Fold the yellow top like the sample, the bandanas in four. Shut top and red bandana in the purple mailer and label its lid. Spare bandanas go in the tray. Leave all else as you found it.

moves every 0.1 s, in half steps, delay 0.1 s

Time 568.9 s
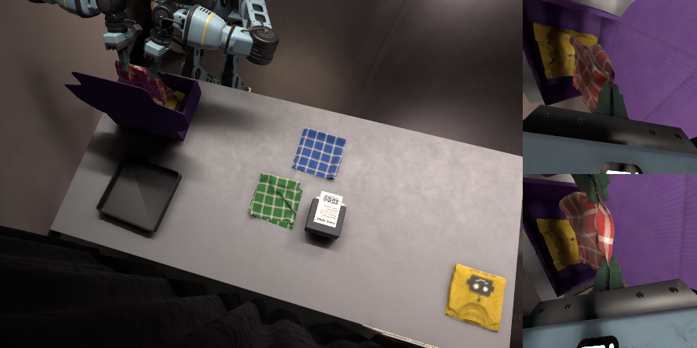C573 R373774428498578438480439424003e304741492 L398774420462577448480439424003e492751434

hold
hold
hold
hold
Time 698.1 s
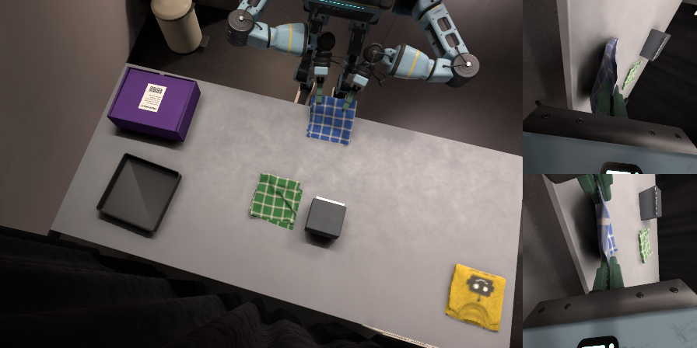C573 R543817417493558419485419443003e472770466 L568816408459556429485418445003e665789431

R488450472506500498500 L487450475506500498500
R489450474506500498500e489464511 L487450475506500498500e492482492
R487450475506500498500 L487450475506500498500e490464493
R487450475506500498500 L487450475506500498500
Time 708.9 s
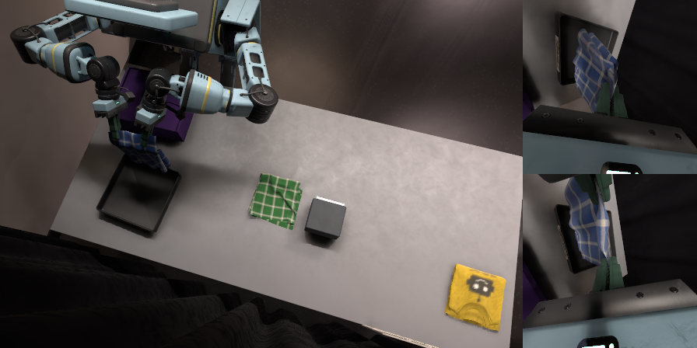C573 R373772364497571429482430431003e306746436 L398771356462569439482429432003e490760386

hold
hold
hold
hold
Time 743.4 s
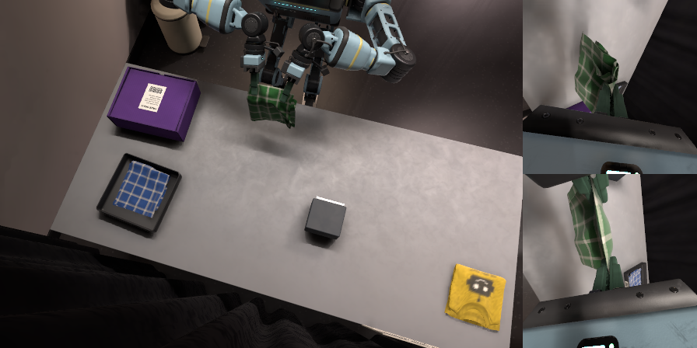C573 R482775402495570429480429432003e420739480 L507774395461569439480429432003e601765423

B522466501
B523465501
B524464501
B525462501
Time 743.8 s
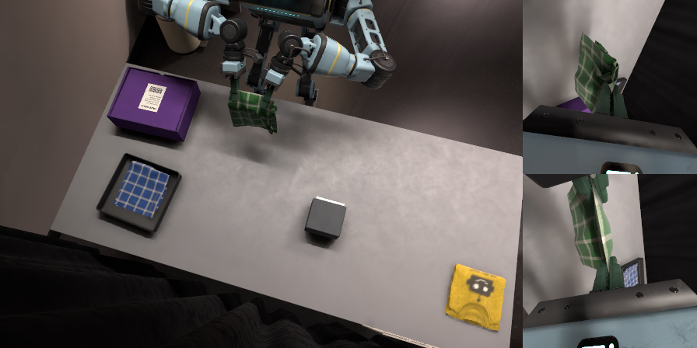C573 R466775397495570429481430432003e404739475 L491774389461569439480429432003e585765418

B525461501
B526461501
B526461501
B526460501
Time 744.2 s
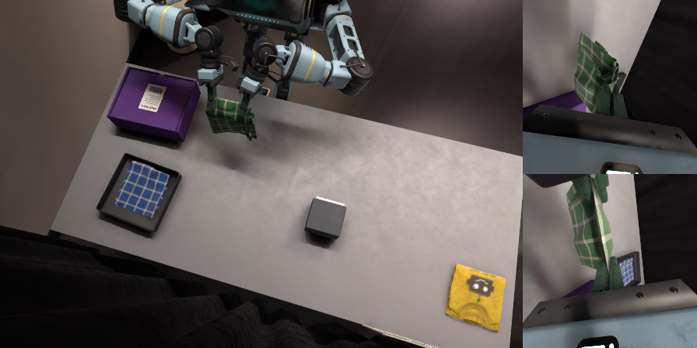C573 R447775390496570429481430432003e385739468 L472774383461569439480429432003e566765412

B526460501
R499500502 B526460500
B526460500
B526461501
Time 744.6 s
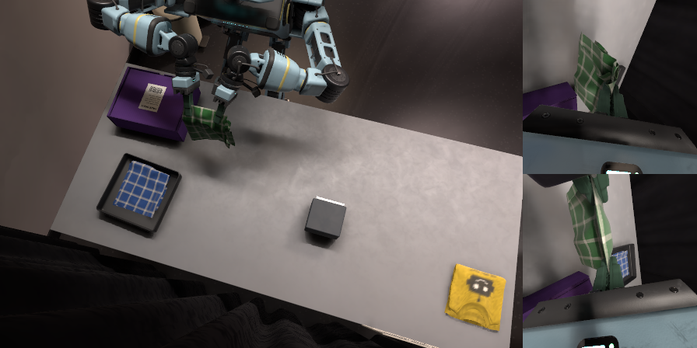C573 R428775384496570429481430432003e365739462 L452774376461569439480429432003e547765406

B526462501
B525462501
B524463501
B523465501
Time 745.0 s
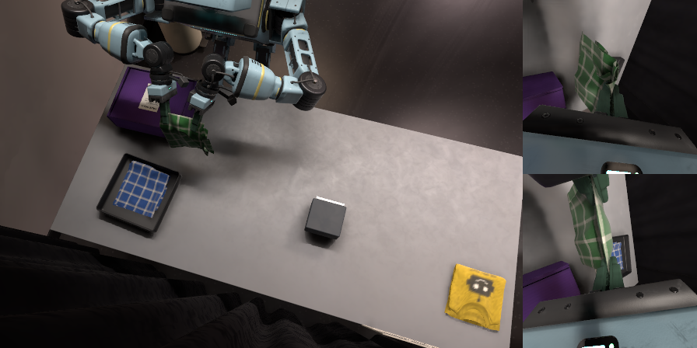C573 R409775377496570429481430432003e346739455 L434774370462569439481429432003e528765399

B522466501
B521468501
B520470501
B519471500
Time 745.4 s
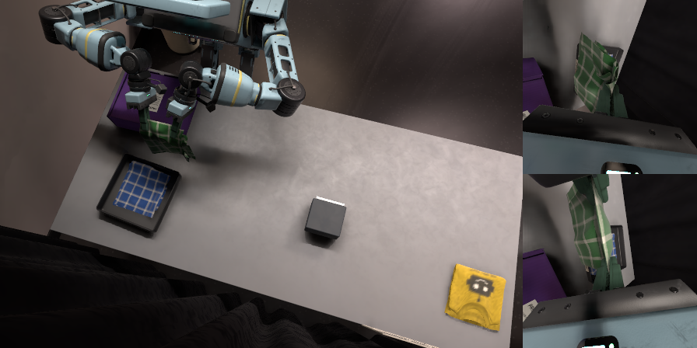C573 R393775372496570429481430432003e330739449 L418774364462569439481429432003e512765394

B518473500
B516476500
B514478501
B513480501
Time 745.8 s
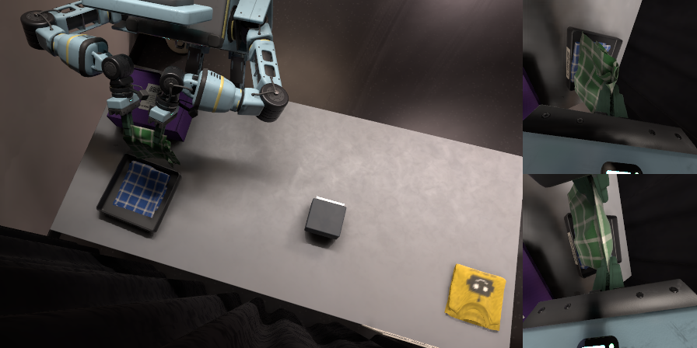C573 R380775367496570429481430432003e317739444 L405775360462569439481430432003e498765390

B511483501
B510485500
B508488500
B506491500
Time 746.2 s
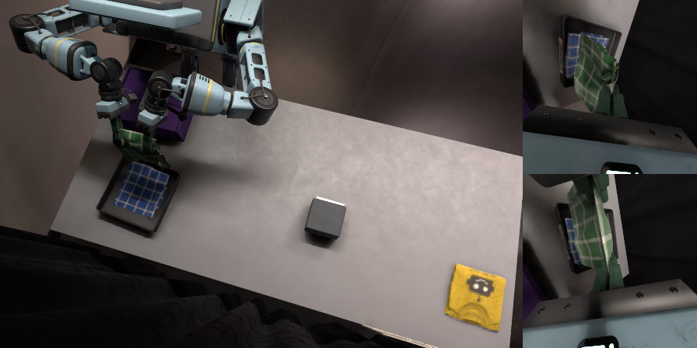C573 R372775364496570429481430432003e308739441 L397774357462569439481429432003e490765387

B504494500
B502496500
hold
hold
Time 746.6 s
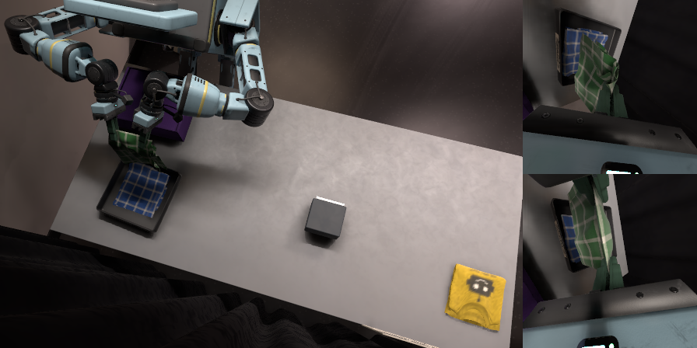C573 R370775363496570429481430431003e305739440 L395774356462569439481429432003e487765386

hold
hold
hold
hold
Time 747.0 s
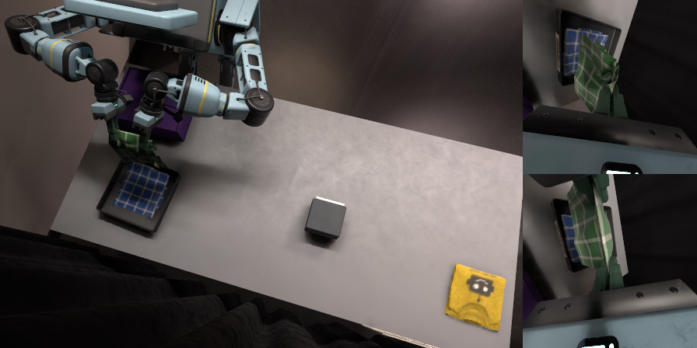C573 R370775364496570429481430432003e305739440 L395774356462569439481429432003e487765386

hold
R497500488 L497500488
R492500475500502500500 L492500475500502500500
R486502460 L486502460
R483502451500502500500 L483502449500502500500
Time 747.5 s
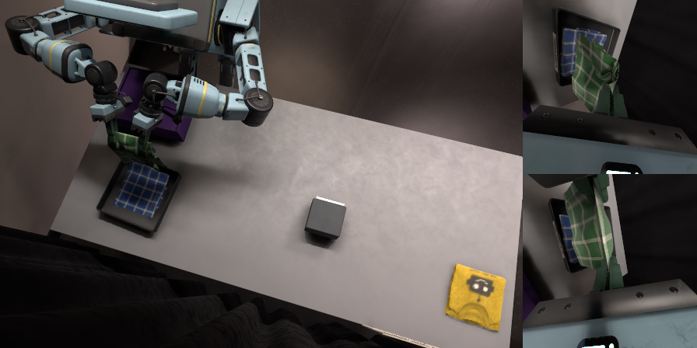C573 R369775361496570429481430432003e305740439 L394774354462569439481429432003e486766386

R481504441500504500500 L478504440500504500500
R480504437498504501500 L475506434
R477504436498504499500 L475508434499504502500
R476506438498504499500 L473508437499506502500
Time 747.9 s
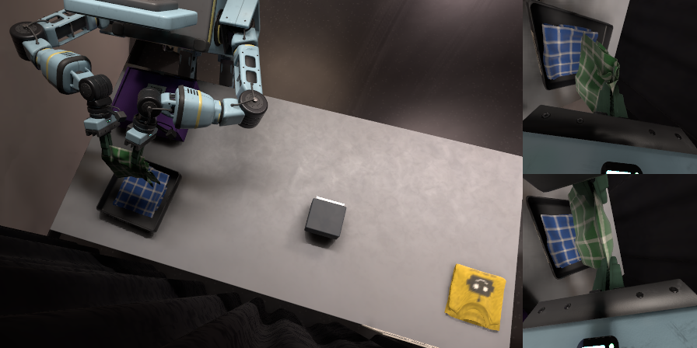C573 R365776349494570429479430432003e308743436 L390775341461570440479430432003e481767385

R476510440498504501500e520510482 L476510438
R479516441498504501500 L474514441498504501500
R478524446496504501500 L475524442496504501500
R476534448 L473534445497504503500e475512500
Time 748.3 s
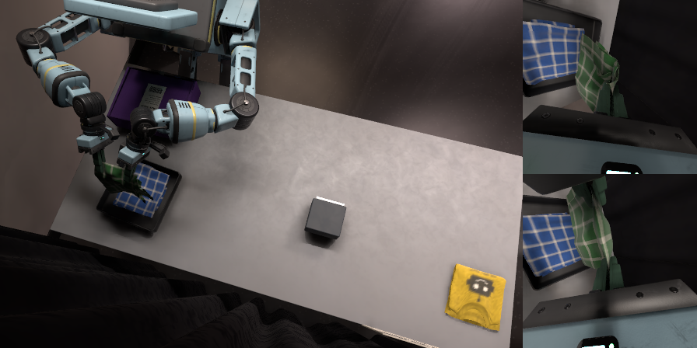C573 R360778336492570429477429433003e312746431 L384778328458569441477429433003e474769384

R478538454496502501500 L475540451497502503500
R479538460496502501500 L479538460496502501500
R484532471498502501500 L484532471
R489522482498502501500 L489522480498502501500
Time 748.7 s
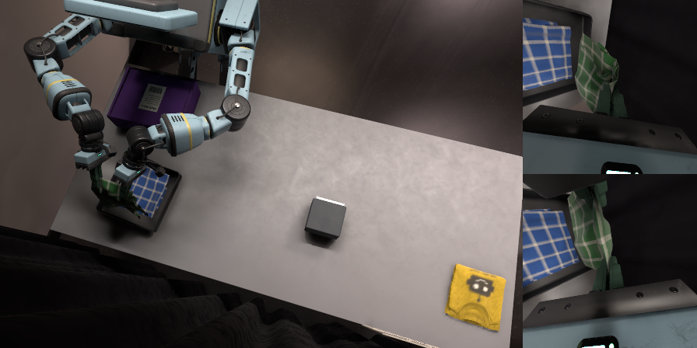C573 R355786326490568427477427435003e315752428 L379786317456567441476428435003e468772384

R496510491 L495510489
hold
L499500502
hold
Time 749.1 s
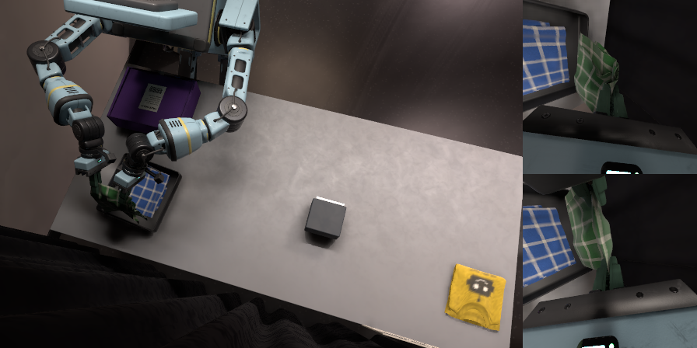C573 R353789323489567427476427436003e315754427 L378789314456567440476427436003e466773384

hold
hold
hold
hold
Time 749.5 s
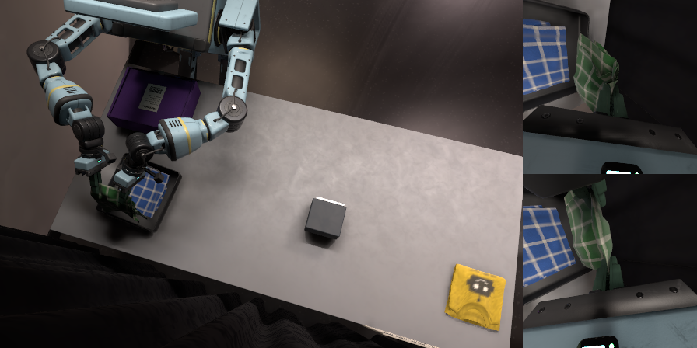C573 R353789323489567427476427436003e315754427 L378789314456567440476427436003e466773384

hold
hold
hold
hold
R500504500 L500504500
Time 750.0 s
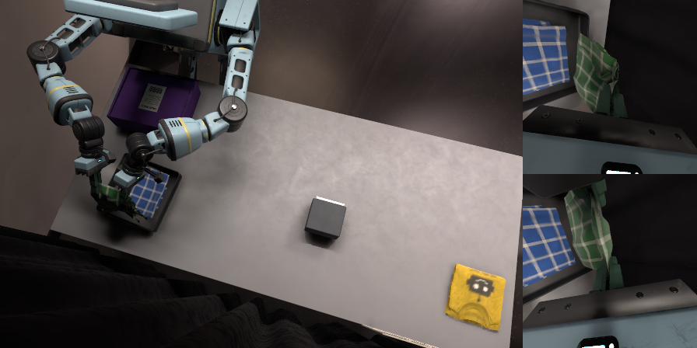C573 R353789323489567427476427436003e315754427 L378789314456567440476427436003e466773384

R502508499 L500508500
R502516499 L499516498
R502520499 L499520498
R499524498 L499524498
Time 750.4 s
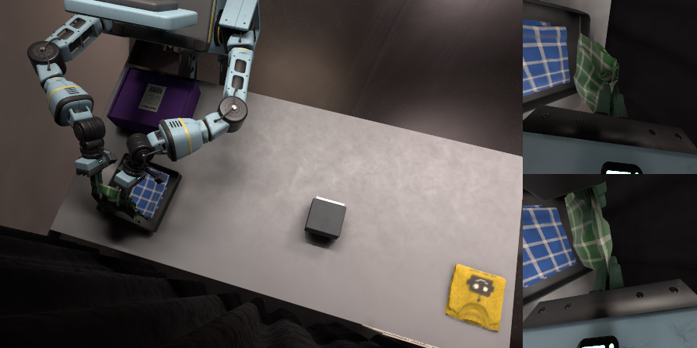C573 R354790323489567427476427436003e315755426 L378791314456567440476427436003e466774384

R499526496 L497528497
R498530494 L497530495
R498530494 L498530494
R501528502 L501528502
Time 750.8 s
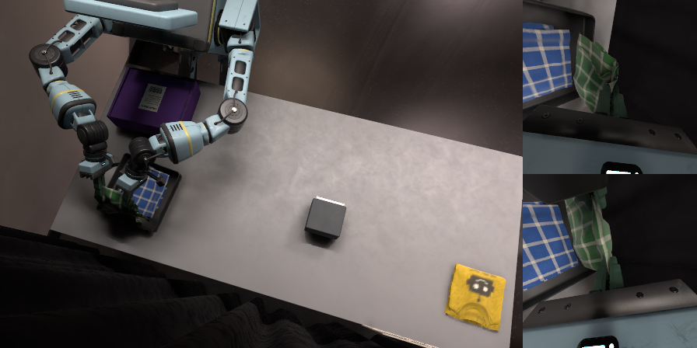C573 R353796322489567427476427436003e315758426 L377796313456567440476427436003e466778384

R503526512502500499500 L505528511
R506526517 L506524517
R507522521503500497500 L509522520504500499500
R508520525 L508520523
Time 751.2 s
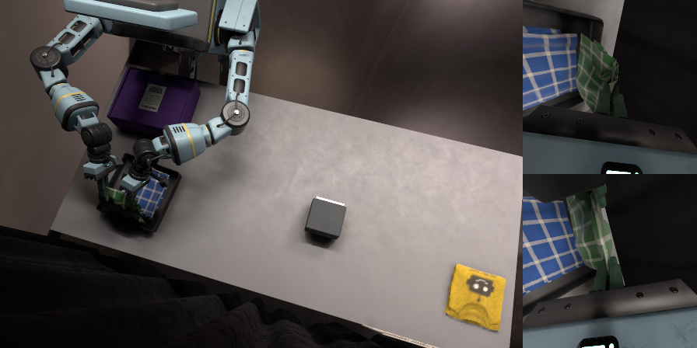C573 R354802324489568427476427436003e314760426 L378802315456567440476427436003e468781384

R508518525504500499500 L508516525504500499500
R509518527506500498500e495494503 L511518526506500498500
R509516527506500498500 L511518526506500498500
R508516525506500498500 L510518524505500497500
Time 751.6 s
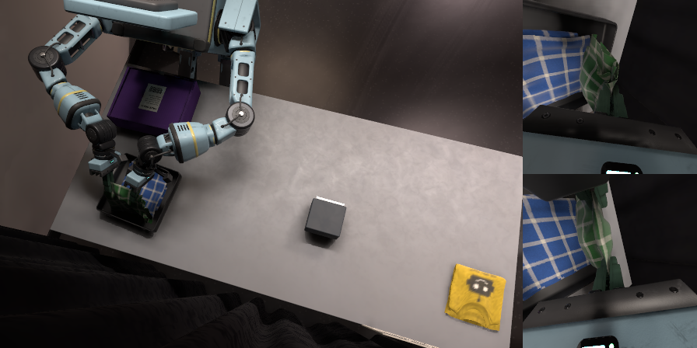C573 R356806329490570429475429434003e312760427 L380806320456569442475429434003e472783384

R508518525506500498500 L510516524505500497500
R510516524505500497500 L508516525506500498500
R511516526506500498500 L509516527506500498500
R509516527506500498500 L510516524506500498500
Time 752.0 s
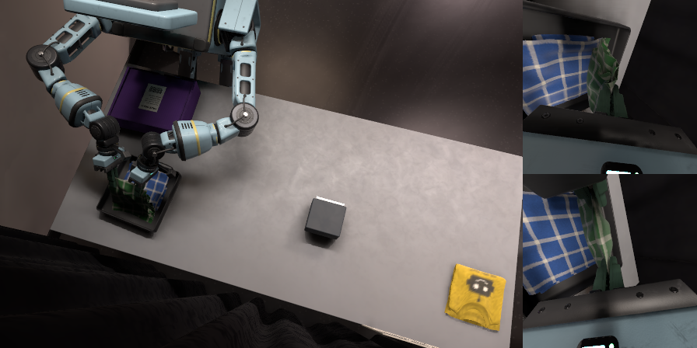C573 R358810335492573432474432431003e310760428 L382810326457572445474432431003e475785384

R508516525506500498500 L508518525506500498500
R508518525505500497500 L508518525507500496500e513500501
R508520525507500496500 L510518524507500496500e510498499
R508520523508500498500 L510518522508500498500
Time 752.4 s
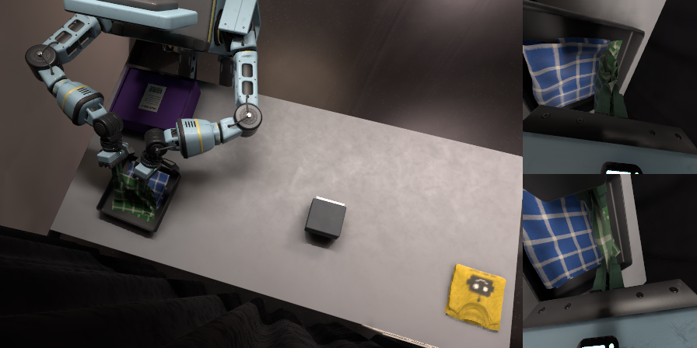C573 R360813340493575435473435429003e309761428 L384814331458575448473435428003e478786385

R510520522508500498500 L508522523508500498500
R510522522506500498500 L508520523505500497500
R508522523506500498500 L508520523505500497500
R508522523508500498500 L507522521508500498500
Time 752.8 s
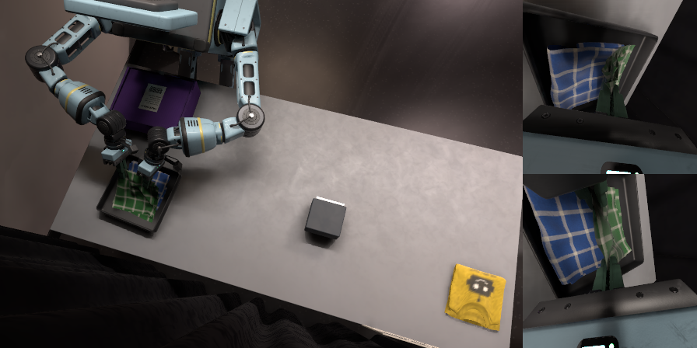C573 R362818345494579438472439426003e308763428 L386818336460578452472439425003e480788385

R507522521507500496500 L509524518508500498500
R507522519507500496500 L507524521507500496500
R507524519508500498500 L507524521507500496500
R507526519508500498500e500500500 L507524519508500498500
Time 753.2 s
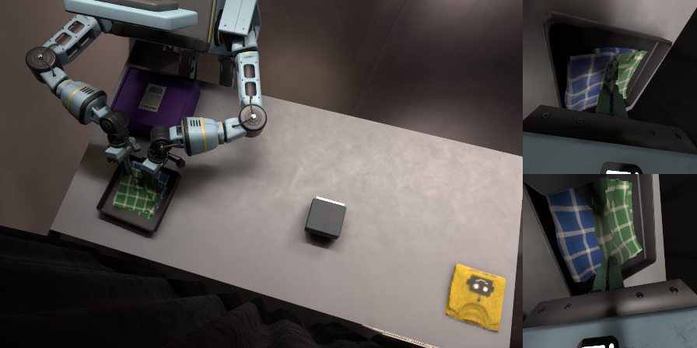C573 R364823349496582442471444423003e307765429 L387823340461581455471444422003e482790385

R506526517506500498500e498506501 L506526515506502498500
R505522513504500499500e498506501 L503522512504502499500
R503520510504500499500e501510498 L503518510504500499500
R502512506e498506501 L504514507
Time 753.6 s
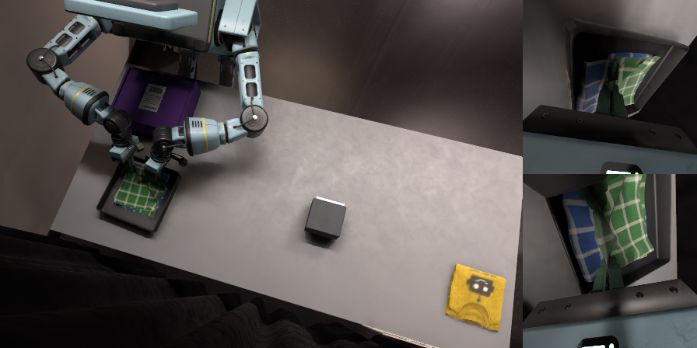C573 R365828353496584446470448420003e307766428 L389828344462583459470447420003e483792386

R502510506 L503514505
R501506504
R500504500502500499500
hold
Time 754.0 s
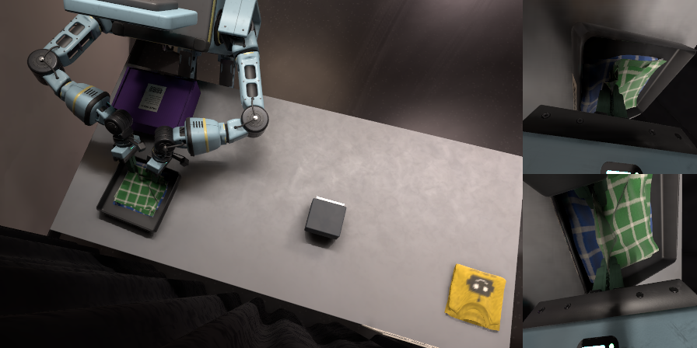C573 R365830354497584447470448420003e307767428 L389831345463584460470448420003e483793386

hold
hold
R502500501500500500512 L500498500500500500512
L502498499501500498500
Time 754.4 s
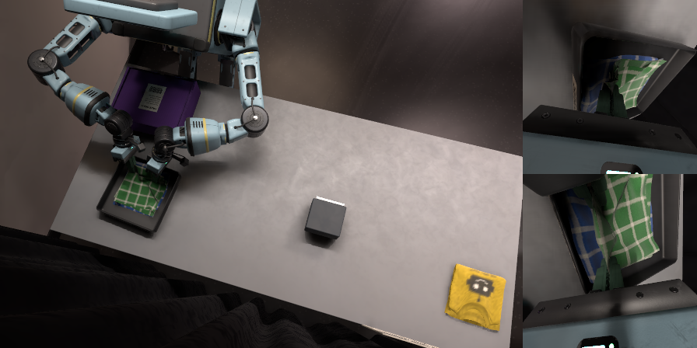C573 R365830354497585447470449420003e307767428 L389831345463584460470448420003e483793386

R501498502 L502496499
L500496500500500500500
R501494502 L501496502
R501492504 L502494506
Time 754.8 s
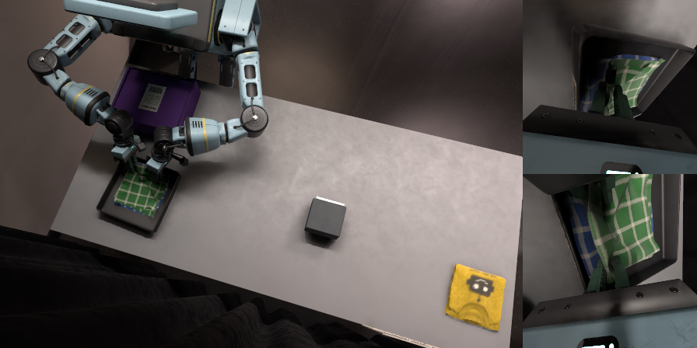C573 R365830354497585447470449420015e307767428 L389830345463584460470449420015e483793386

R502490508 L504490509
R503488512 L505486511
R506484515 L505484513
R506482517501500498500 L506482517502500499500
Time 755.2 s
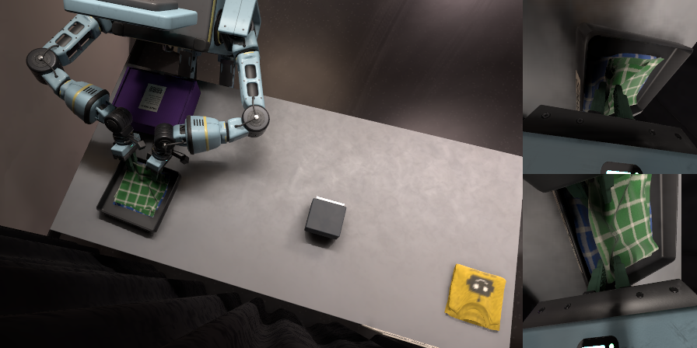C573 R366828356497585447470449420015e306766429 L390828347463584460470449420015e484792386

R507480519503500497500 L507480519504500499500
R507478521506500498503 L507478521507500496503
R507474521510500497500 L508474523509500496500
R507468521514500496508 L508468523513500495508
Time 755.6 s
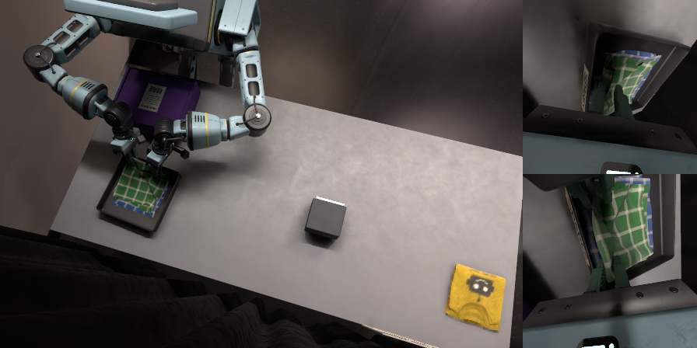C573 R368824360498586449469451418018e305763430 L391824351464585462469451418018e485790386

R509462520515500494500 L509462518515500494500
R510456516517500494513 L508456516517500494512
R507448511517498494500 L508450514517500494500e488464495
R506442509517496495511 L507442513517498494512e486458495
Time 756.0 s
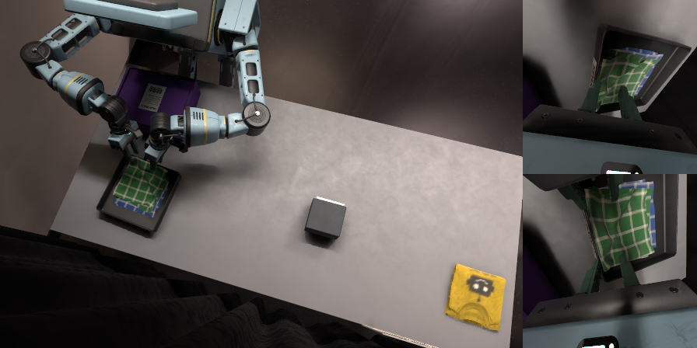C573 R369816364502591459467461414039e305759431 L393816355468590472468461413038e484785385

R505440505517496495500 L509438510517496494500e484456496
R507438502513496495506e515470500 L508438506515494494506e483462498
R506444500511494495500 L507444504512494497500
R503450497510494497500 L505452505510494497500
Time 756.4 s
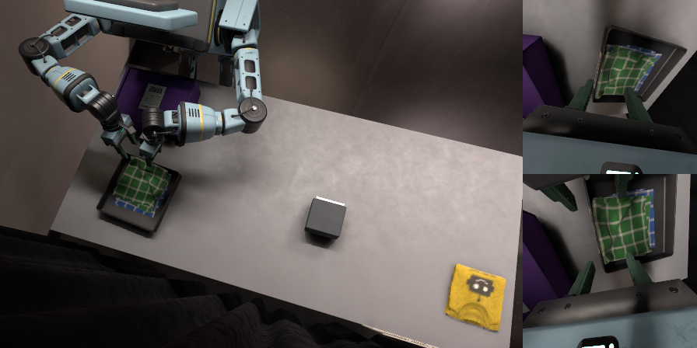C573 R371803366507595470469473409056e308754431 L395803357472594482469474409056e481776384

R501468498508496498500 L505466503507496496500
R501478498504498499500 L500478500505498497500
R499490498502498499500 L498490501
R500496500
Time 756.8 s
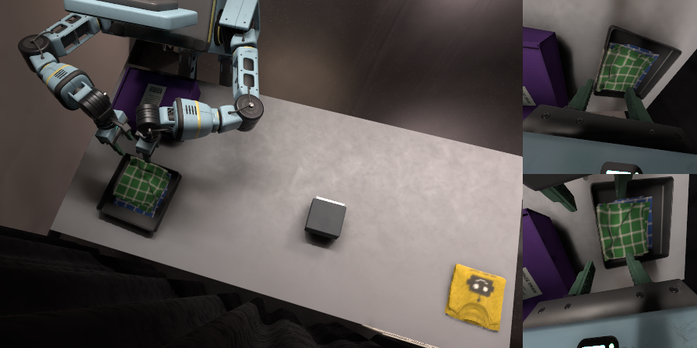C573 R372795365509596475472479406056e310751430 L396795358475596487472479406056e478771384

hold
hold
R496506493498502501497 L498506492498500501496
R492512484 L494512483497500503489
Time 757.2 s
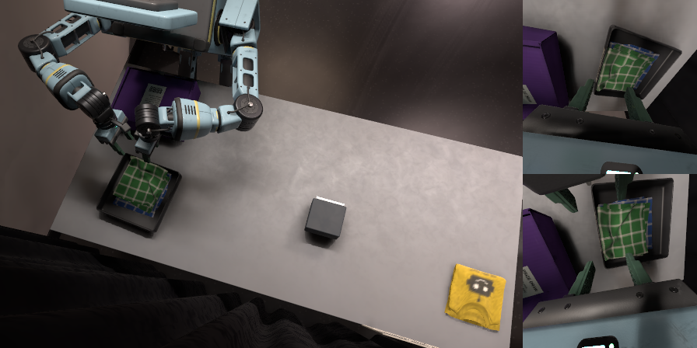C573 R372794365510597476472479406055e310751430 L396794358475596487472479406054e478771384

R485520475497502503492 L487520474495502503500
R483526467493502504500 L483526465492502502490
R481534459490504503492 L479534458490502503500
R478538456490504503500 L478538454491502504492
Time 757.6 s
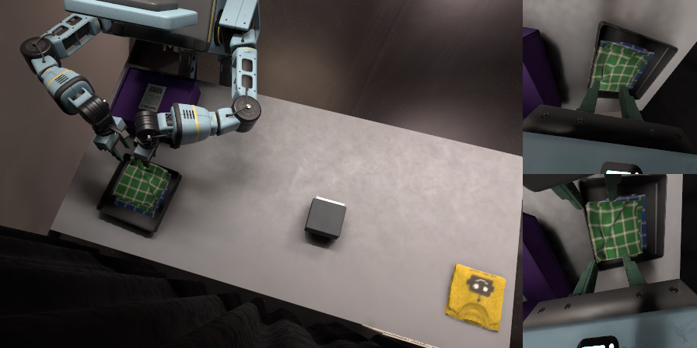C573 R368799359507596472471475408038e310753429 L393799351473595483471475408035e476773384

R480542456490504503492 L479542452491502504500
R482542455490504503500 L479542452491502504492
R482544455491502504492 L479544452491504504500
R480546456491502504500 L481546451490504503492
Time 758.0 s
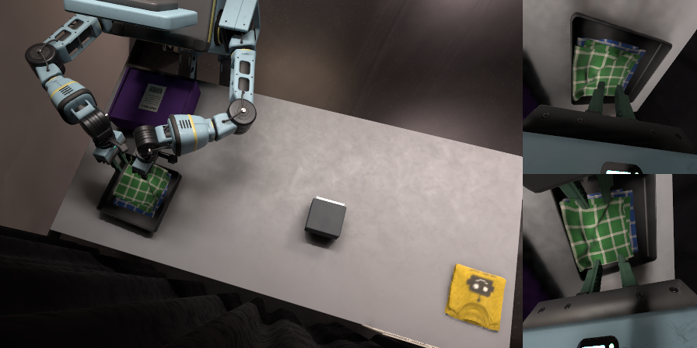C573 R364808349504594465469468410022e311758427 L388808341470593477470468410019e473778384

R482548455490504503492 L482548453490502503500e482516501
R485550458492504502500 L481550457493502504497e484514502
R487552464492502502495 L486552462493502504500e484522502
R488552468494502502500 L488554468492502502500
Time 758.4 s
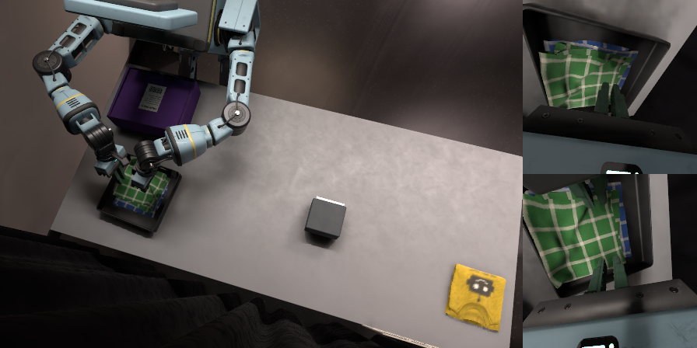C573 R360819340501592460468463413007e314765425 L385819331467590473468462413006e468782384

R492552475496500501500 L490552476
R496548485496500501500 L494546483
R496536493 L498536492499500502500
R499524496 L499526498
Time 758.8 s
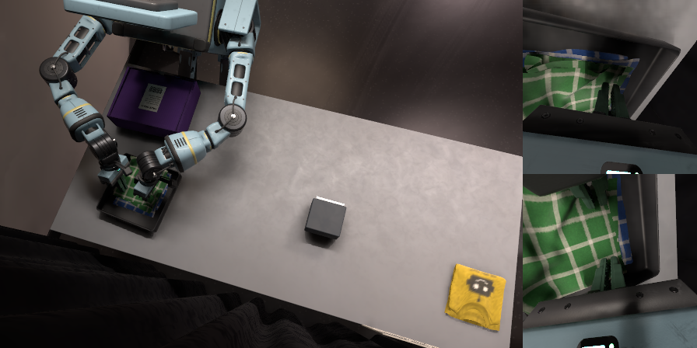C573 R359830336500590457467460414006e316771423 L383829326467590471468460414006e465787385

R499512498
R500504500 L500504500
hold
hold
hold
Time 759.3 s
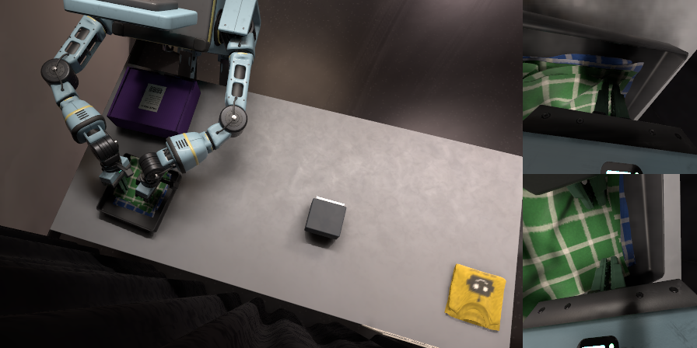C573 R358832335500590457467459415006e316773423 L383832326466589470468459414006e465790385

R500502500 L499500498
L498502499
hold
L500504500
L499504498
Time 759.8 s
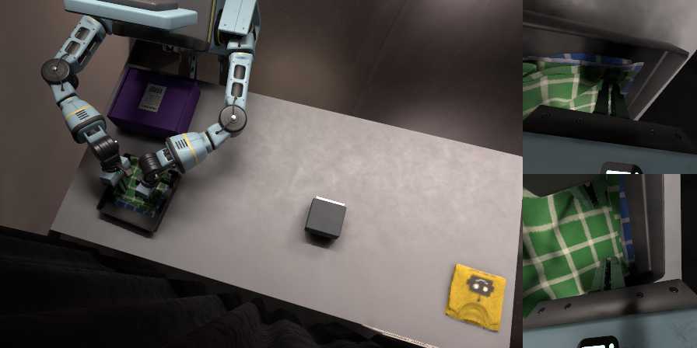C573 R358832335500590457467459415006e316773423 L382832326466589470468459414006e465790385

R499502498 L499504498
hold
L500504500
hold
hold
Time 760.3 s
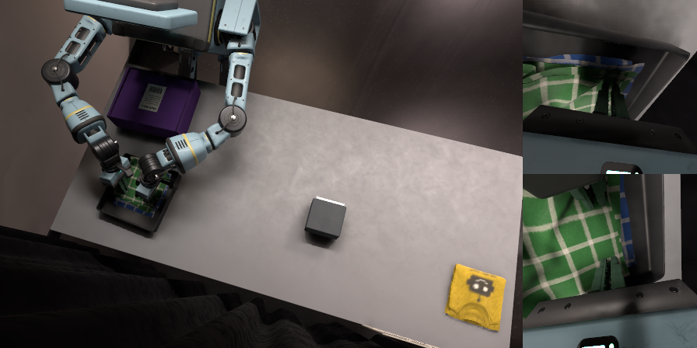C573 R358832335500590457467459415006e316773423 L382833326466589470468459415006e464790385

hold
R500502500
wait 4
R499502498
L498504499
hold
hold
hold
R499504496 L499502498
R498502494 L498504494
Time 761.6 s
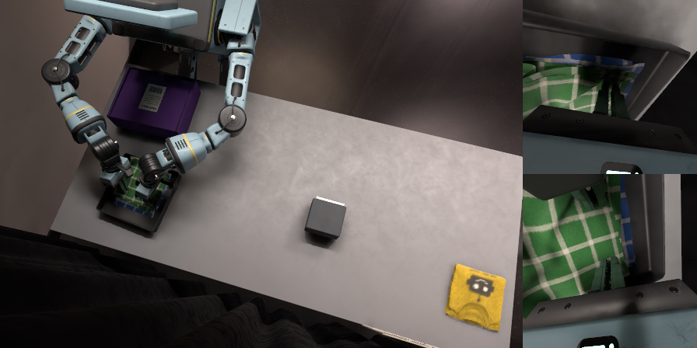C573 R358832335500590457467459415006e316773423 L382833326466589470468459415006e464790385

R498502494 L498504492
R498502494 L498502494
R498502494 L497502495
R498502492 L496502493
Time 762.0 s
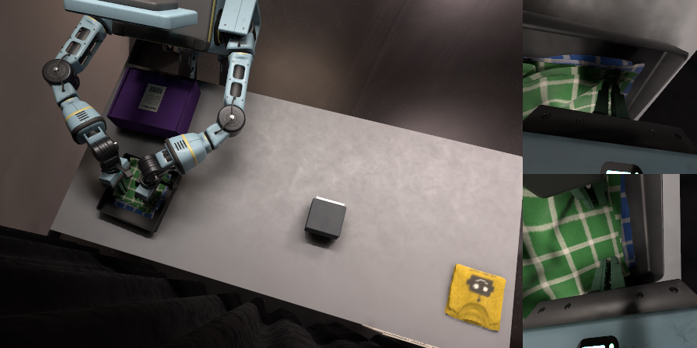C573 R358832334500590457467459415006e317773422 L382833325466589470468459414006e463790386

R498500492 L496502493
R498500494 L498502494
R497500495 L498502494
R496502493 L498502492
